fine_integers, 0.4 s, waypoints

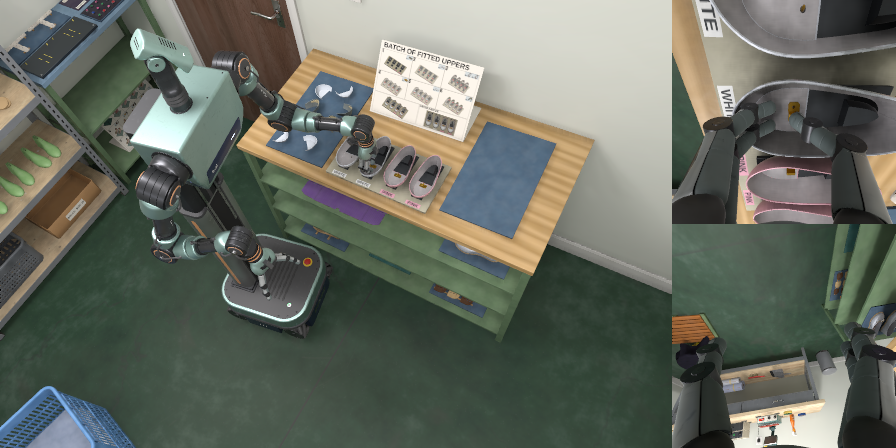R 359 -256 166, 37 0 -93, 26 96 10, 126, tips 0 -75 146, 12 74 147, -12 74 147. L 462 329 47, 2 3 -100, 21 98 4, 14, tips 0 14 142, 12 -17 147, -12 -17 147. Base. Camera 977 -771 1726, -28 42 -86, 93 35 -14
35869,-25550,16556,3879,27381,727,12610,0,-7490,14558,1151,7365,14673,-1152,7365,14673,46158,32919,4655,3242,31033,524,1419,0,1438,14245,1151,-1690,14693,-1152,-1692,14713,0,0,0

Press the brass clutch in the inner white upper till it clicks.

36041,-25458,16592,3977,27324,831,12610,0,-7487,14559,1152,7360,14675,-1151,7360,14675,45853,32458,4407,3273,31301,-112,2286,0,2334,14947,1151,-1701,14689,-1152,-1781,14703,-29,4,0
